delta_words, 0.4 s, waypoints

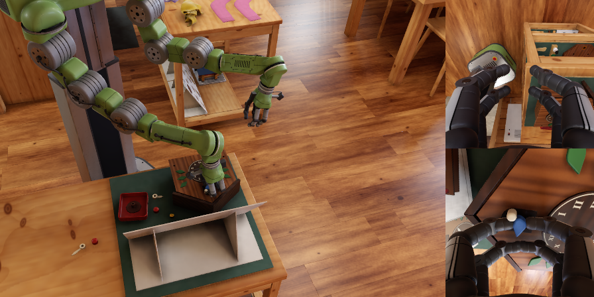R -2 1197 958, 5 100 8, -44 -5 90, 12, tips 19 -13 131, 18 14 130, -18 5 129, -18 -5 129. L 151 1133 1255, -24 97 -6, 28 1 -96, 27, tips 18 21 146, 18 -22 146, -18 -22 146, -18 22 146. Base. Camera 1277, 2 72 69, 100 -3 0

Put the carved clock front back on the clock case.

R down 7 away 1 tipaway 0 close 12t500516490i499472476m500476481r500524481 L right 0 close 1t500500499i500501500m500500500r500499500 B500500500
